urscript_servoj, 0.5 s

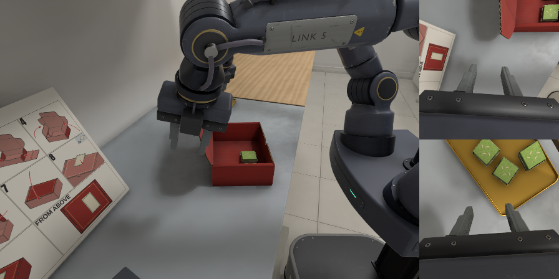R joints -13 32 -22 83 -24 53 57, 568 -319 90, 21 -22 -95, -78 -63 -3, 56. L joints -17 36 -27 58 15 78 -101, 606 205 203, 19 -30 -94, -98 2 -21, 42. Torso joints 442. Base. Camera 550 616 468, 4 -85 -53, -100 -3 -2
servoj([-0.2277, 0.5630, -0.3864, 1.4476, -0.4265, 0.9249, 0.9962]) # right
rq_move(124) # right
servoj([-0.2912, 0.6291, -0.4772, 1.0128, 0.2541, 1.3573, -1.7671]) # left
rq_move(157) # left
set_torso([0.442])
set_base([0.000, 0.000, 0.0000])

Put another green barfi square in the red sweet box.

servoj([0.1004, 0.6542, -0.2609, 1.1555, -0.3375, 0.9115, 0.4586]) # right
set_base([0.000, 0.000, -0.0003])
